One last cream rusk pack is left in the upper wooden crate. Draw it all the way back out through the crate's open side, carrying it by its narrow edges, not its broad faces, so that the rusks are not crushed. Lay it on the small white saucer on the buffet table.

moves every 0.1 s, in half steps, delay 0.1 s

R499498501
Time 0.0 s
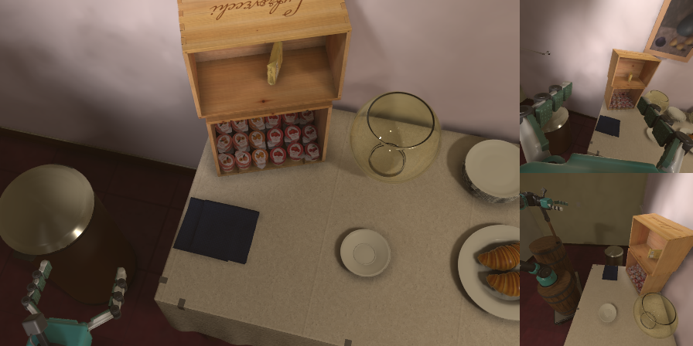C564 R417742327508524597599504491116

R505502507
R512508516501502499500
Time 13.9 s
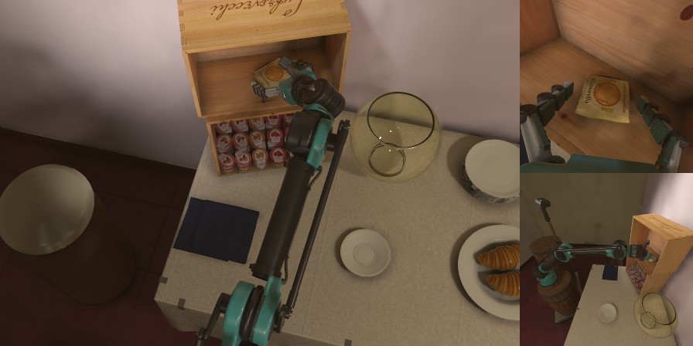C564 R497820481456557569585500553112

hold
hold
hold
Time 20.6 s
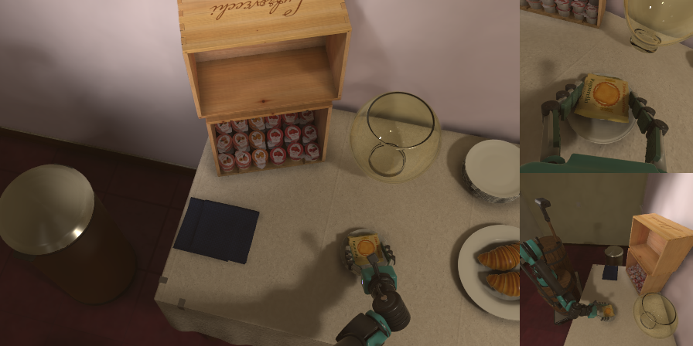C564 R558896387490558581599500513085

R501508496
R501508496
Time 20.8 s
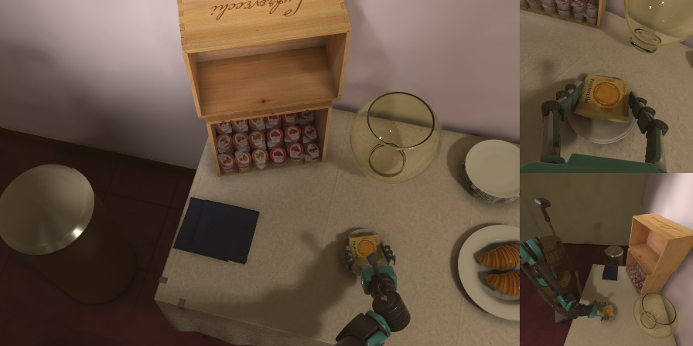C564 R558897387490558581599500513085

R498506496500500500525
R498504496
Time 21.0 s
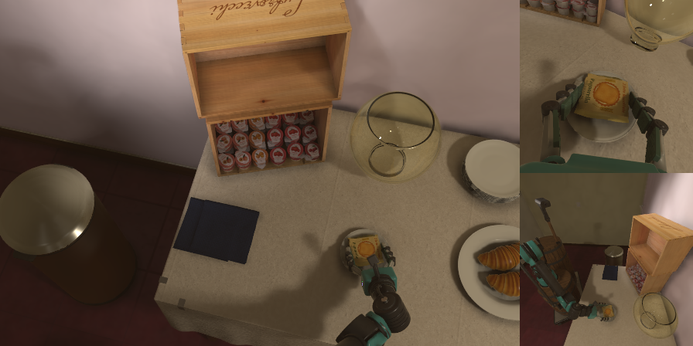C564 R559898387490558581599500512085

hold
hold
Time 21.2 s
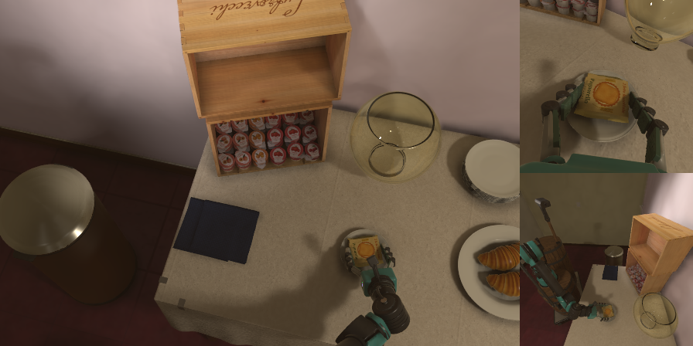C564 R558898386490557581599500512085

R500500500
hold
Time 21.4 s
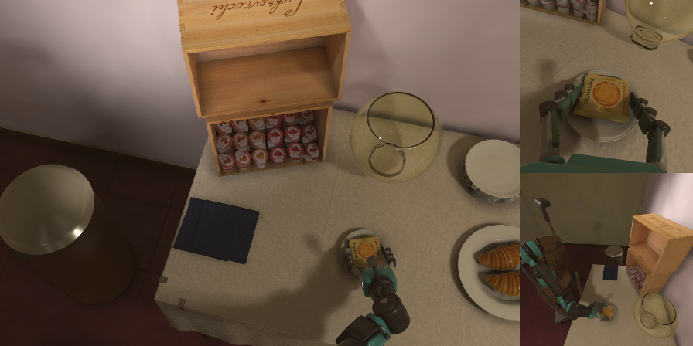C564 R559899386490557581599500512092

hold
hold
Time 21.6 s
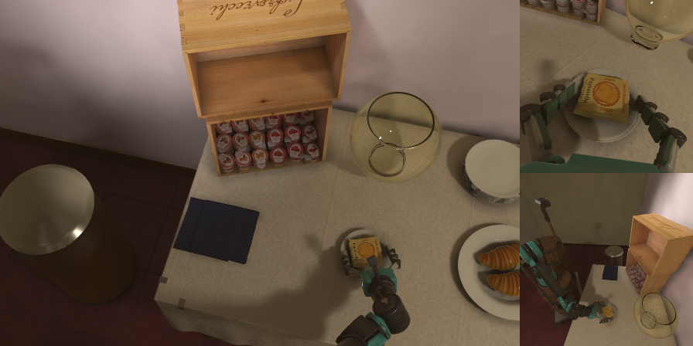C564 R559899386490558581599500512109

R499494499
R498486496
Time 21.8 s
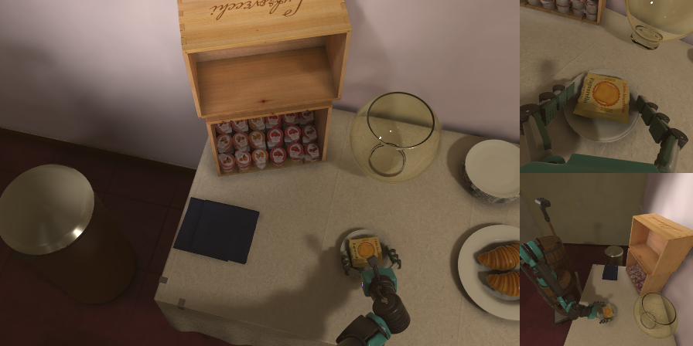C564 R559899386490558581599500512110

R498476493
R501458487499500499500
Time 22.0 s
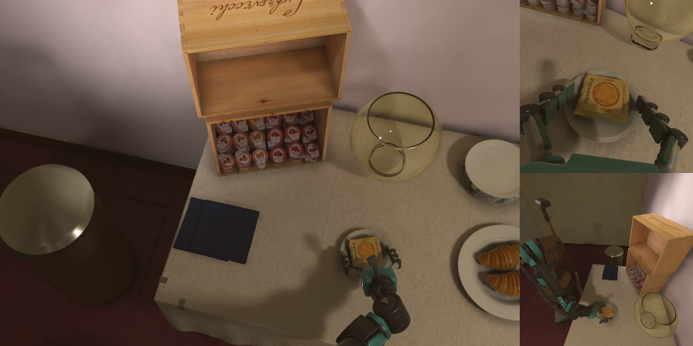C564 R559898386490558581599500513110

R502442480496500499500
R504428469487500499500
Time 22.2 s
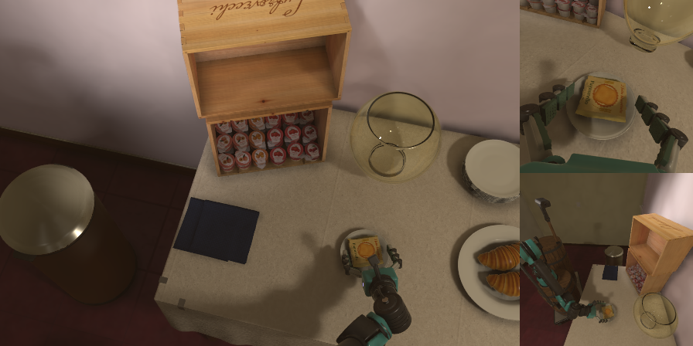C564 R559895386490558581599500513110

R505422462483500498500
R503428462481500497500
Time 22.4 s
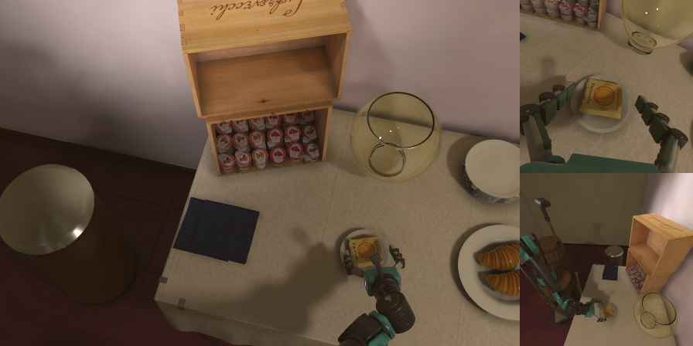C564 R559889383490560579599500513110

R503440467483500498500
R502458474489500498500
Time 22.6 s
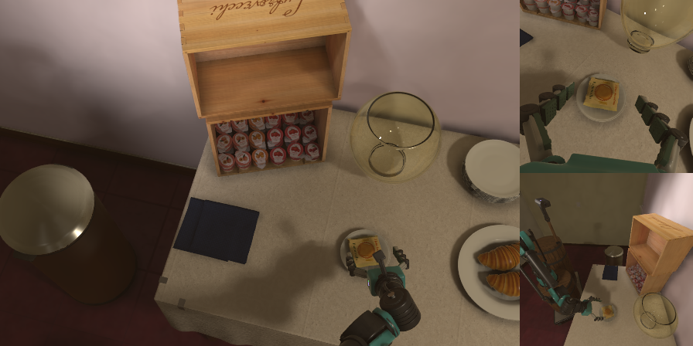C564 R560879378491568573599500513110

R502472483491502498500
R500482492
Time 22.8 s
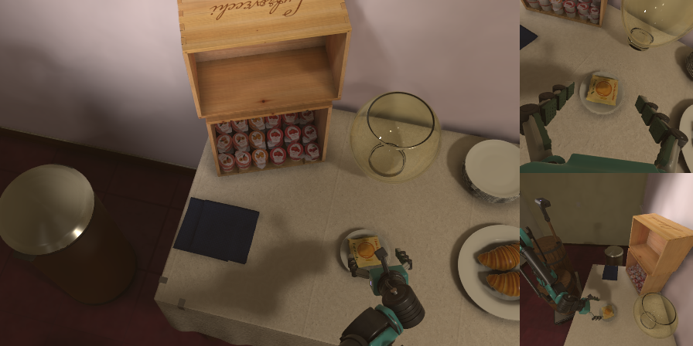C564 R560874375491571569599500513110

R498490496499500499500
hold
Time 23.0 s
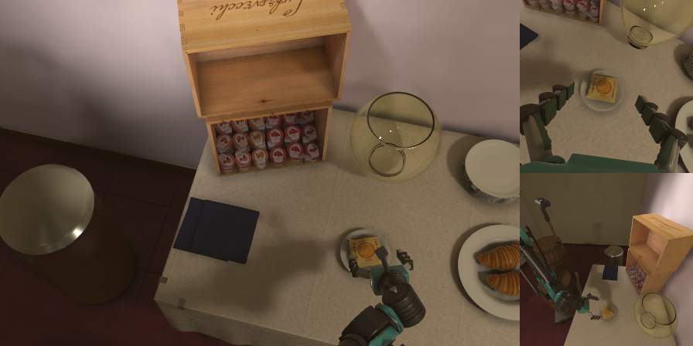C564 R560872374492573568599500512110

R499496499
hold
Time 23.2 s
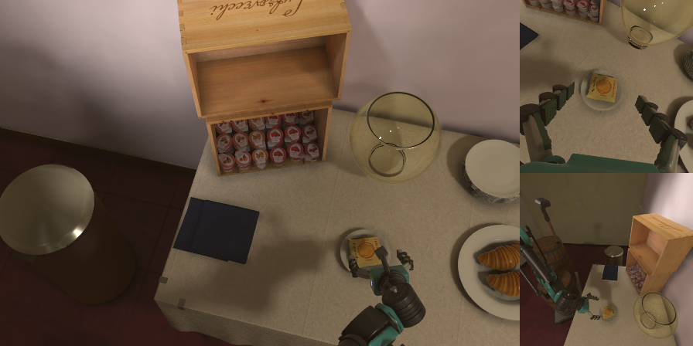C564 R560872374492573568599500512110

hold
hold
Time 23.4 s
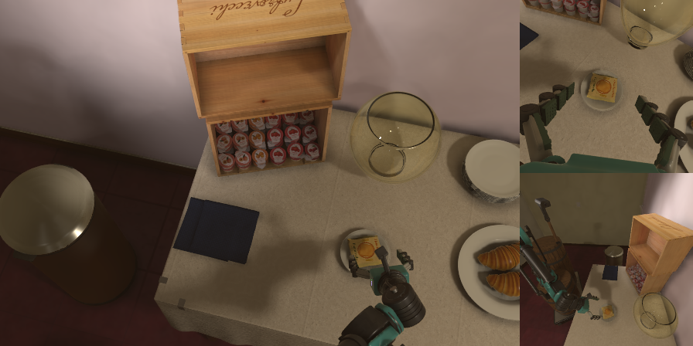C564 R560872374492573568599500512110

hold
hold
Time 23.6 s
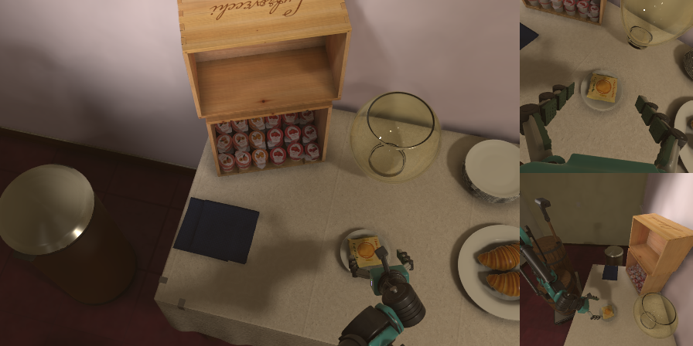C564 R560872374492573568599500512110

hold
hold
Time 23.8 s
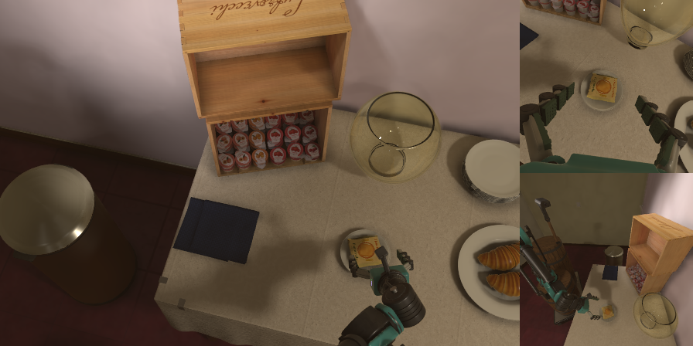C564 R560872374492573568599500512110

done
